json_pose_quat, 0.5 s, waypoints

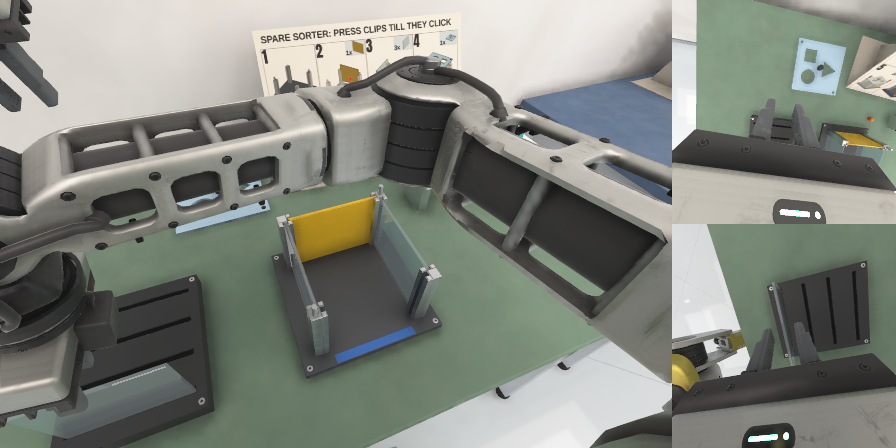R 263 193 142, -3 29 -96, 99 11 0, 30. L 520 222 297, 34 1 -94, 5 -100 1, 25. Base. Head -14 48. Camera 117 -19 459, 65 -16 -74, -24 -97 0
{"right": {"position": [0.263, 0.193, 0.142], "rotation": [0.108, -0.660, -0.738, -0.096], "gripper": 0.030}, "left": {"position": [0.520, 0.222, 0.297], "rotation": [0.002, 0.984, 0.026, 0.174], "gripper": 0.025}, "base": [0.000, 0.000, 0.000], "head": [-0.245, 0.837]}

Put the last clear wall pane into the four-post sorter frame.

{"right": {"position": [0.262, 0.193, 0.093], "rotation": [0.114, -0.659, -0.737, -0.098]}, "left": {"position": [0.520, 0.222, 0.298]}}
